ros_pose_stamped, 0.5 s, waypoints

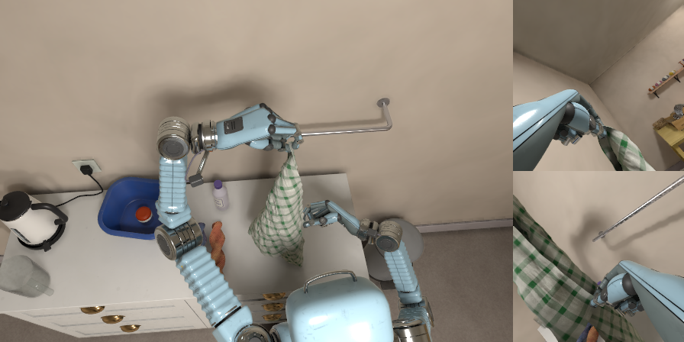R 411 -8 1149, -36 89 -29, 93 38 -1, 0, tips 19 82 125, 19 94 128, 7 69 81, -10 63 59, -22 62 51. L 413 63 1571, 2 -64 -77, -2 77 -64, 0, tips 17 -79 126, 18 -94 128, 6 -71 80, -9 -65 57, -22 -62 51. Camera -44 156 2232, 52 -2 -86, -7 -100 -2
right_pose: {position: {x: 0.4112, y: -0.0081, z: 1.1486}, orientation: {x: -0.450, y: -0.665, z: -0.331, w: 0.496}}
right_gripper: {position: 0.0000}
right_thumb: {thumb_x: 0.0191, thumb_y: 0.0823, thumb_z: 0.1255}
right_index: {index_x: 0.0188, index_y: 0.0942, index_z: 0.1277}
right_middle: {middle_x: 0.0066, middle_y: 0.0685, middle_z: 0.0811}
right_ring: {ring_x: -0.0097, ring_y: 0.0627, ring_z: 0.0589}
right_little: {little_x: -0.0219, little_y: 0.0623, little_z: 0.0513}
left_pose: {position: {x: 0.4132, y: 0.0629, z: 1.5705}, orientation: {x: -0.012, y: 0.941, z: -0.339, w: 0.004}}
left_gripper: {position: 0.0000}
left_thumb: {thumb_x: 0.0171, thumb_y: -0.0789, thumb_z: 0.1264}
left_index: {index_x: 0.0180, index_y: -0.0943, index_z: 0.1280}
left_middle: {middle_x: 0.0064, middle_y: -0.0715, middle_z: 0.0798}
left_ring: {ring_x: -0.0095, ring_y: -0.0649, ring_z: 0.0575}
left_little: {little_x: -0.0215, little_y: -0.0623, little_z: 0.0507}

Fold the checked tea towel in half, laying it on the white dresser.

right_pose: {position: {x: 0.4115, y: -0.0086, z: 1.1489}, orientation: {x: -0.450, y: -0.665, z: -0.331, w: 0.496}}
right_gripper: {position: 0.0006}
right_thumb: {thumb_x: 0.0183, thumb_y: 0.0990, thumb_z: 0.1177}
right_index: {index_x: 0.0219, index_y: 0.0731, index_z: 0.1187}
right_middle: {middle_x: 0.0075, middle_y: 0.0676, middle_z: 0.0771}
right_ring: {ring_x: -0.0097, ring_y: 0.0646, ring_z: 0.0580}
right_little: {little_x: -0.0212, little_y: 0.0622, little_z: 0.0512}
left_pose: {position: {x: 0.4132, y: 0.0627, z: 1.5707}, orientation: {x: -0.012, y: 0.941, z: -0.339, w: 0.004}}
left_thumb: {thumb_x: 0.0184, thumb_y: -0.0977, thumb_z: 0.1189}
left_index: {index_x: 0.0225, index_y: -0.0731, index_z: 0.1192}
left_middle: {middle_x: 0.0066, middle_y: -0.0702, middle_z: 0.0768}
left_ring: {ring_x: -0.0097, ring_y: -0.0653, ring_z: 0.0574}
left_little: {little_x: -0.0213, little_y: -0.0622, little_z: 0.0511}
